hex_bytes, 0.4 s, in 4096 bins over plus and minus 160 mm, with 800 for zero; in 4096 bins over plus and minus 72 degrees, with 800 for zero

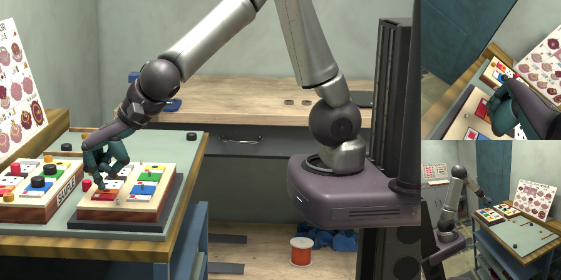R -208 462 1230, 0 100 0, -100 0 9, 0, tips 21 45 81, 17 50 125, 6 44 74, -10 40 67, -22 39 60. Base. Camera 547, 0 29 96, 100 0 0

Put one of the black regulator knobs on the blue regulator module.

8008008008008008005297C55639BE7F4A5E7D7800800800800800800800800800800800800
